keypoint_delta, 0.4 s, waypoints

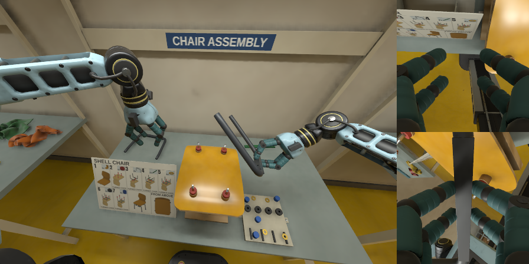R 217 395 271, -78 62 -10, 51 53 -67, 11, tips 19 -13 130, 19 15 130, -19 14 131, -19 -13 131. L -158 315 296, 0 100 -1, 100 0 -7, 35, tips 19 26 131, 19 -26 131, -19 -26 131, -19 26 131. Base. Camera 1497, 0 70 72, 100 0 0

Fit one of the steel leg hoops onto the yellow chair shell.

R438532526466407504443410532t500525485i500462475m500461473r500540470 L501500499506500500497500505t500500500i500500500m500500500r500500500 B500500500
